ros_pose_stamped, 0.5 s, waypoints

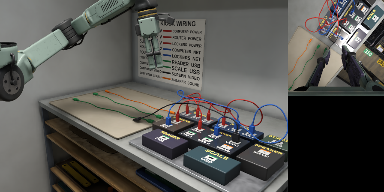R 679 -197 1061, 12 -16 -98, -81 -59 0, 34. Base. Camera 36 -839 1207, 65 71 -28, 74 -67 -1
pose: {position: {x: 0.6793, y: -0.1973, z: 1.0614}, orientation: {x: 0.887, y: -0.451, z: 0.089, w: 0.043}}
gripper: {position: 0.0338}
base: {forward: 0.0000, left: 0.0000, turn_left: 0.000}

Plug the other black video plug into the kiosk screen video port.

pose: {position: {x: 0.6820, y: -0.1301, z: 0.9997}, orientation: {x: 0.809, y: -0.588, z: -0.011, w: -0.010}}
gripper: {position: 0.0528}
base: {forward: -0.0001, left: 0.0000, turn_left: 0.000}
